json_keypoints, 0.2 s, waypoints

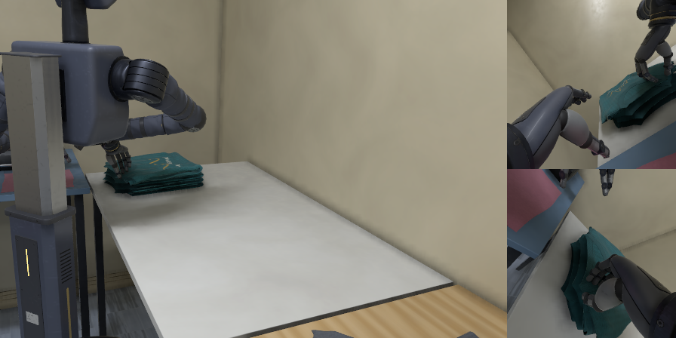R 377 126 79, 23 -17 -96, 80 59 8, 23, tips 15 28 124, 21 66 125, 4 66 125, -12 67 121, -27 69 109. L 431 371 128, 49 -52 -71, -49 51 -71, 96, tips 15 12 123, 21 -105 124, 4 -106 126, -13 -107 121, -28 -104 102. Base. Camera -1016 -1005 603, 89 37 -27, 40 -92 5
{"right": {"points": [350.2, 146.7, 194.5, 360.0, 113.2, 77.7, 394.8, 138.9, 81.3], "thumb": [15.1, 27.6, 124.4], "index": [21.0, 65.7, 124.9], "middle": [4.2, 66.3, 125.4], "ring": [-12.3, 66.8, 121.5], "little": [-27.3, 68.6, 109.2]}, "left": {"points": [372.8, 432.5, 212.9, 402.8, 400.4, 87.0, 459.2, 340.9, 169.1], "thumb": [14.6, 12.3, 122.9], "index": [21.3, -105.4, 124.3], "middle": [3.7, -106.4, 125.6], "ring": [-12.5, -106.8, 121.5], "little": [-27.9, -104.4, 102.2]}, "base": [0.0, 0.0, 0.000]}

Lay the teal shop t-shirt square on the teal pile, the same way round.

{"right": {"points": [349.8, 146.1, 191.4, 359.5, 112.6, 74.5, 394.2, 138.2, 78.1], "thumb": [15.1, 27.4, 124.9], "index": [21.0, 66.4, 125.1], "middle": [4.2, 66.7, 124.8], "ring": [-12.3, 66.8, 121.4], "little": [-27.3, 68.8, 109.2]}, "left": {"thumb": [14.8, 12.4, 123.3], "index": [21.3, -105.6, 124.6], "ring": [-12.5, -107.0, 121.4], "little": [-28.0, -104.1, 102.1]}}
